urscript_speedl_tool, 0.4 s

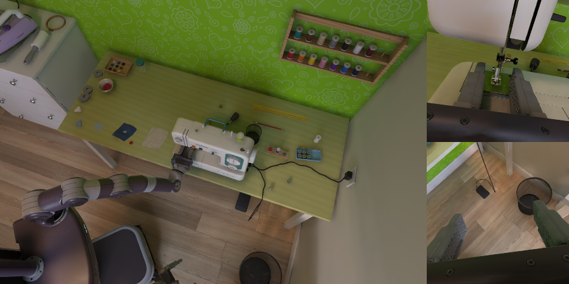R -118 1262 -16, 58 71 40, 56 0 -83, 94. L -130 1355 578, 32 3 95, 95 0 -32, 36. Base. Camera 1464, 0 92 40, 100 1 0

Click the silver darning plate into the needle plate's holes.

speedl(in_tool([0.000, 0.000, 0.000, 0.00, 0.00, 0.00]), a=5) # right
rq_move(0) # right
speedl(in_tool([-0.009, 0.000, 0.000, 0.00, 0.00, 0.00]), a=5) # left
rq_move(175) # left
set_base([0.000, 0.000, 0.000])
